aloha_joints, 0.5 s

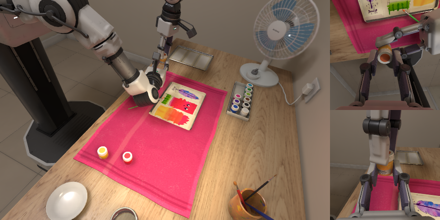R joints 97 -20 62 99 -87 33, 579 156 898, -18 98 0, 98 18 0, 27. L joints 134 -12 90 14 -48 167, 580 159 936, -8 -2 -100, -20 -98 3, 28. Torso joints 620. Camera 819 -437 1301, -22 64 -74, 91 41 9
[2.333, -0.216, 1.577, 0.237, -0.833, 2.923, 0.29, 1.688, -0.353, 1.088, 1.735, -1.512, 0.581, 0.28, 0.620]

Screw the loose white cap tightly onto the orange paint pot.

[2.368, -0.240, 1.655, 0.260, -0.707, 2.932, 0.00, 1.693, -0.356, 1.094, 1.745, -1.507, 0.582, 0.18, 0.620]
